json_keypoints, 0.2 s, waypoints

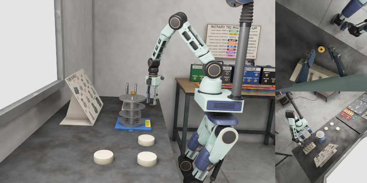R 380 -211 894, 1 0 -100, -70 71 0, 52. Base. Camera 476 1469 1360, 1 -97 -23, -100 -1 4
{"arm": {"points": [379.8, -211.3, 1014.0, 405.7, -236.5, 894.1, 355.2, -185.2, 894.0]}, "base": [0.0, 0.0, 0.000]}

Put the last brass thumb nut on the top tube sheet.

{"arm": {"points": [380.0, -210.2, 999.7, 406.2, -235.5, 879.8, 355.7, -184.2, 879.6]}, "base": [0.1, 0.2, 0.000]}
